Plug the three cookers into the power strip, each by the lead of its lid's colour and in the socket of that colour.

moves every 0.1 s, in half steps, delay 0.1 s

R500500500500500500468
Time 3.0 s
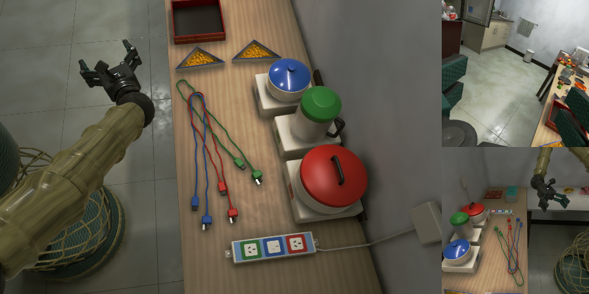C565 R424670394452518586587494550112e427592247

R501504498501496498500
R504510495501490496500
R511520487500480494500
R517530479500468489500
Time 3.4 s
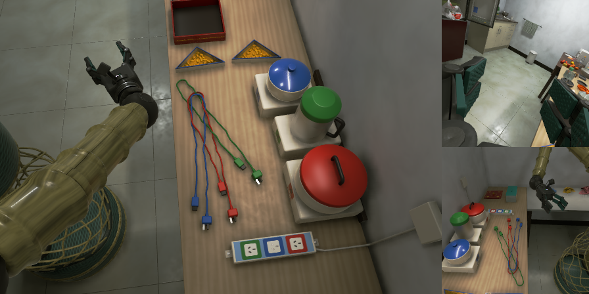C565 R425671393448519583584492554080e428592248

R522542472501456485500
R524550466499448485500
R528556461498442484500
R529556458496440483500
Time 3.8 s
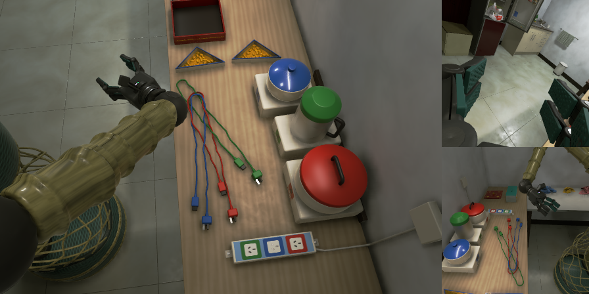C565 R430680386425525562560485579080e433593260

R529558458496440483500
R528558455494440483500
R529558453493440484500
R531558454491440486500
